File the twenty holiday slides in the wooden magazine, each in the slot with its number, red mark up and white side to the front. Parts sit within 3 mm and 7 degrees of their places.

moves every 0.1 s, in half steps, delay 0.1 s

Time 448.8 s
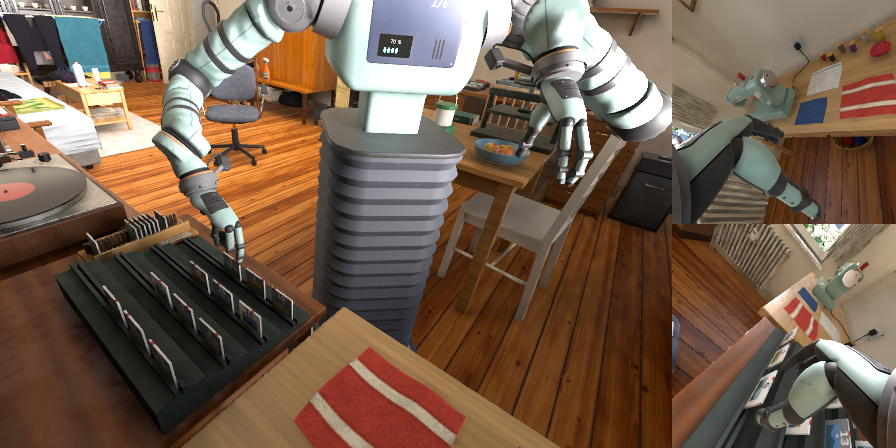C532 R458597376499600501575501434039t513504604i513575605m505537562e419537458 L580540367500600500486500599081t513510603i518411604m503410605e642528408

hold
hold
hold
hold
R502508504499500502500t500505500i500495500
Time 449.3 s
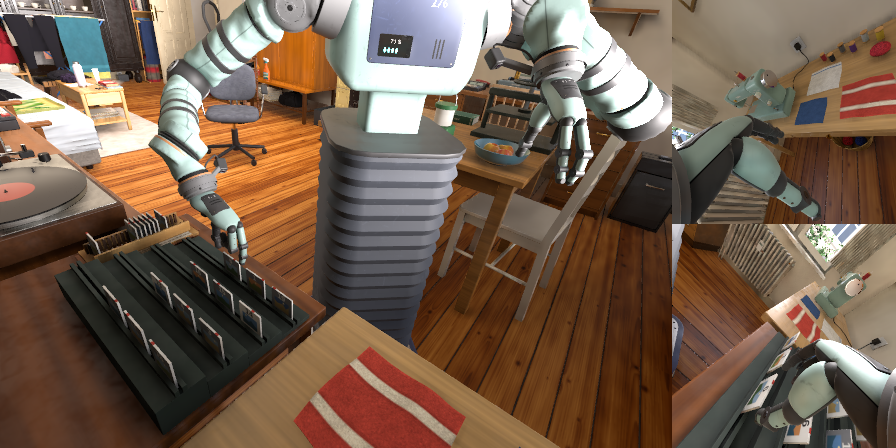C532 R459597376501600500578499437039t513504604i513575605m505537562e419537457 L580540367500600500486500599081t513510603i518411604m503410605e642528408

R503518506
R502518504i499495500
R501512503t500504500i500495500
Rt500504500i500495500
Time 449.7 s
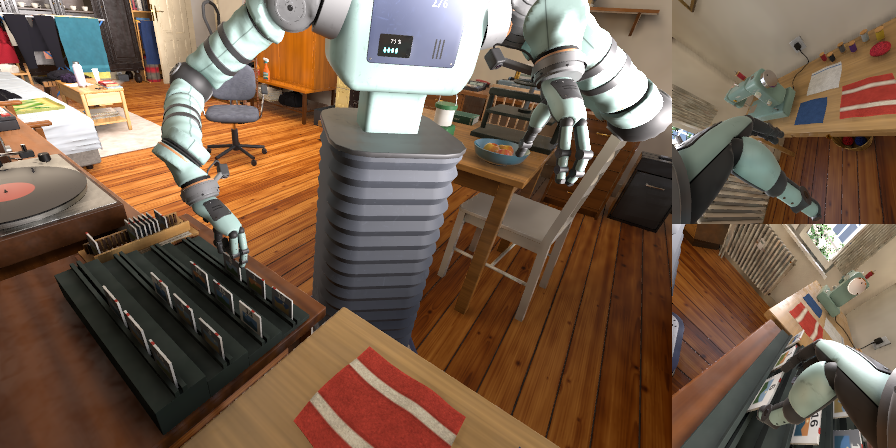C532 R459600376500600500578500437033t513508604i513570605m505537562e420539457 L580540367500600500486500599081t513510603i518411604m503410605e642528408

R502500501i500499500
Rt500502500i500497500
Rt501506500i501493500m500500498
Rt501507500i501491500m500500497
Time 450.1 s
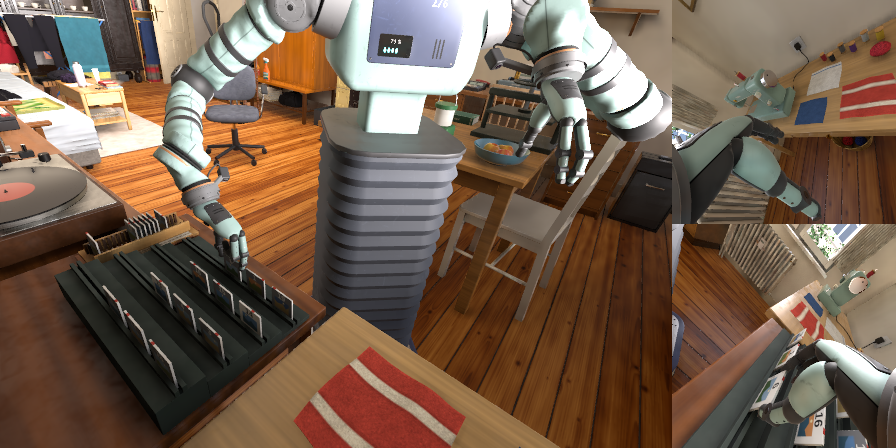C532 R459601376500600500578500437031t512509604i513569605m505537562e421540457 L580540367500600500486500599081t513510603i518411604m503410605e642528408

R501494503t501509499i501491499
R501488503m500500497
R499482502500498500500m500500497
R501470503
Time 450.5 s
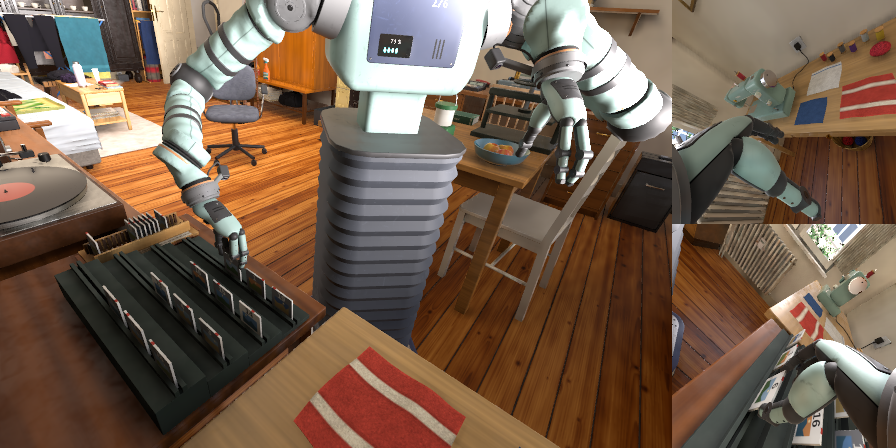C532 R459600376500600500578500437030t513509604i513568605m505537559e420539457 L580540367500600500486500599081t513510603i518411604m503410605e642528408

R499462506m500500497
R479468516502500501500
R457478531502500504500
R438482543504502505500m500500498e484460539
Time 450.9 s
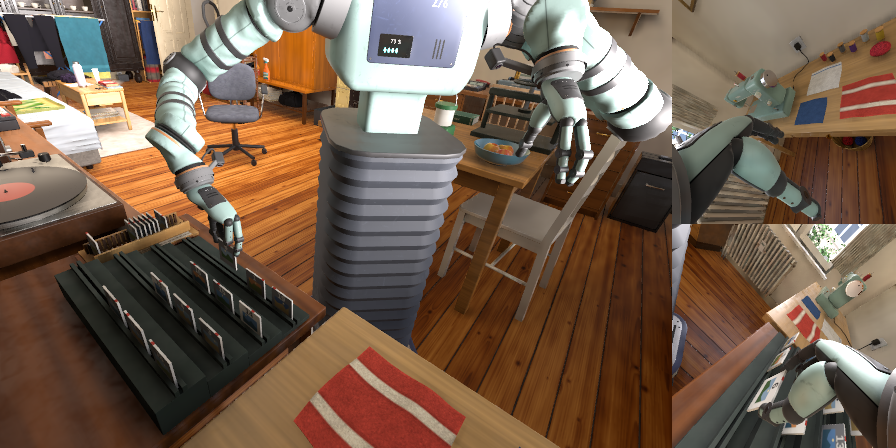C532 R454593380499600501578502438030t513510604i513568605m505537555e416532460 L580540367500600500486500599081t513510603i518411604m503410605e642528408

R424480551506502506500e486454548
R420480555505500507500e489452547
R420482555505500507500m500501498
R421484554505500507500
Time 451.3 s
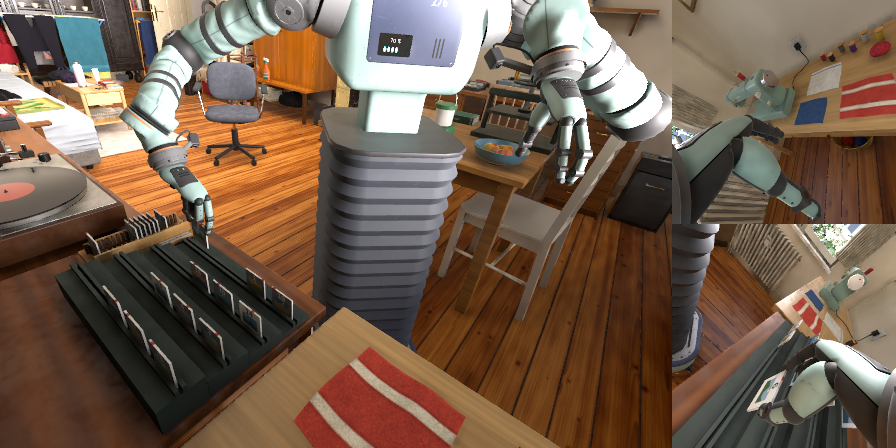C532 R439590390495600504578507437030t513510604i513568605m505537554e414524468 L580540367500600500486500599081t513510603i518411604m503410605e642528408

R421482554505500507500
R422484555505500507500
R426486552506500506500
R436488544506500506500
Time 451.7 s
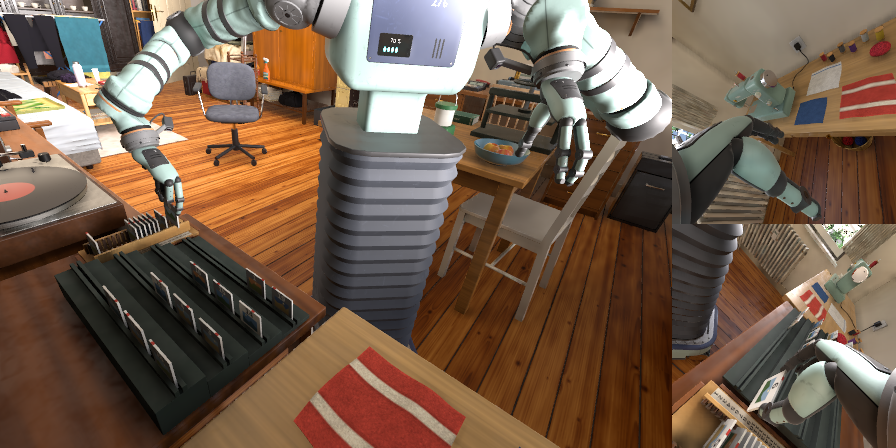C532 R419587403490599508577513438030t513510604i513568605m505538552e413514478 L580540367500600500486500599081t513510603i518411604m503410605e642528408

R450492536504500505500
R468494523502500504500
R482494515
R492494507
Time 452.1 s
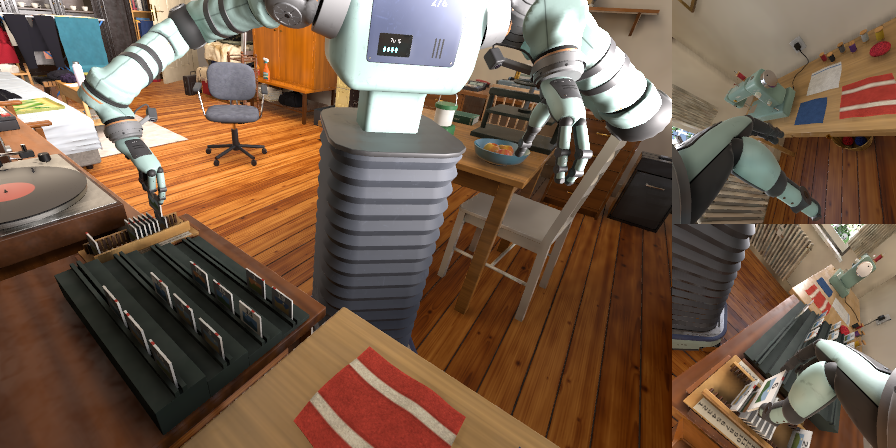C532 R410586408488599510577516438030t513510604i513568605m505538552e414511481 L579540367500600500486500599081t513510603i518411604m503410605e642528408

hold
R502498501501500503500
hold
hold
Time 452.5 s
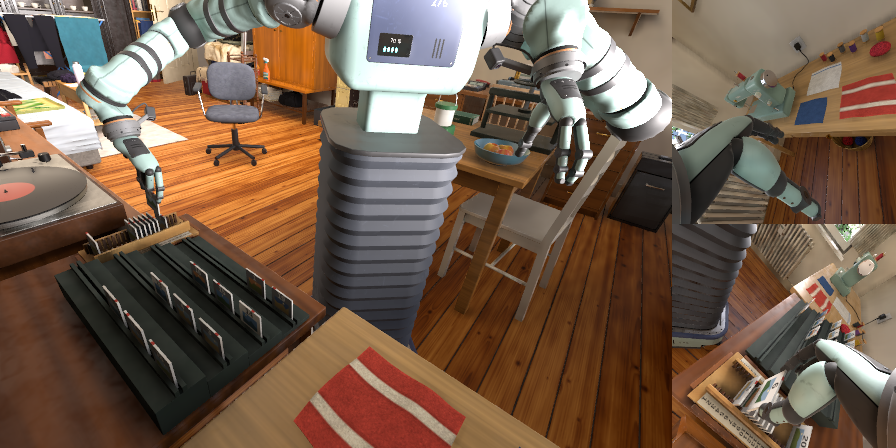C532 R410586409487599510577517438030t513510604i513568605m505538552e414511481 L580540367500600500486500599081t513510603i518411604m503410605e642528408

hold
R503514502
R502532501499502502500
R502532501
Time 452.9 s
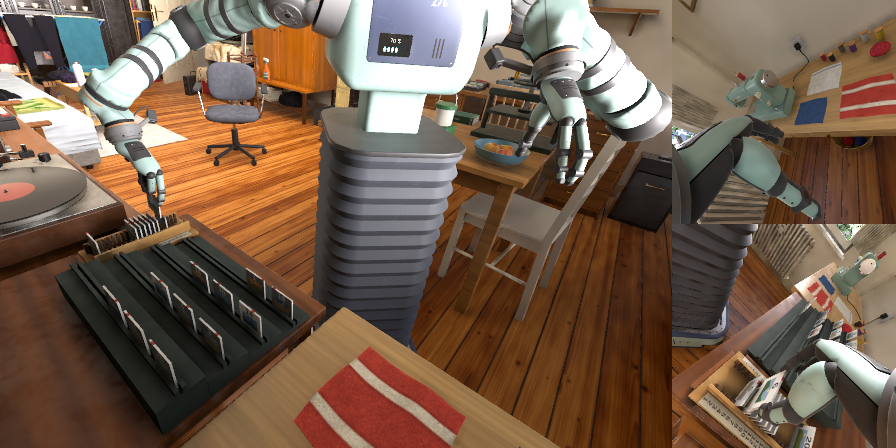C532 R410589409486599510576517438030t513510604i513568605m505538552e414512481 L580540367500600500486500599081t513510603i518411604m503410605e642528408

R502522501
R503514499
R504508500
R504504500
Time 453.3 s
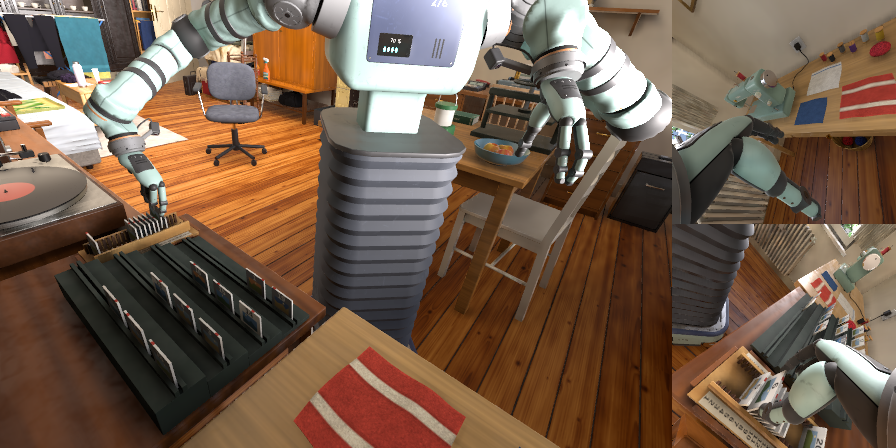C532 R410594408486599510576517437030t513510604i513568605m505538552e415517480 L580540367500600500486500599081t513510603i518411604m503410605e642528408

R504502498498500499500
R503502499498500496500
R502500501494500494500
R500502504492500491500
